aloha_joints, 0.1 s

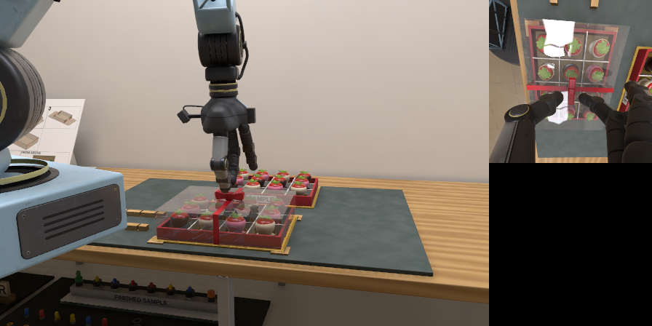R joints 41 24 42 132 -33 31 8, 532 -31 126, 4 -1 -100, 94 34 4, 28, tips 0 -25 176, 30 104 172, 0 25 178, -30 111 168. Torso joints 548. Camera -206 -567 353, 81 54 -21, 55 -83 -2
[0.711, 0.426, 0.741, 2.310, -0.583, 0.542, 0.144, 0.18, 0.000, -0.025, 0.176, 0.030, 0.104, 0.172, 0.000, 0.025, 0.178, -0.030, 0.111, 0.168, 0.548]

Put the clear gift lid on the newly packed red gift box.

[0.810, 0.349, 0.842, 2.307, -0.471, 0.609, 0.044, 0.31, 0.000, -0.037, 0.176, 0.030, 0.121, 0.160, 0.000, 0.036, 0.178, -0.030, 0.118, 0.163, 0.548]
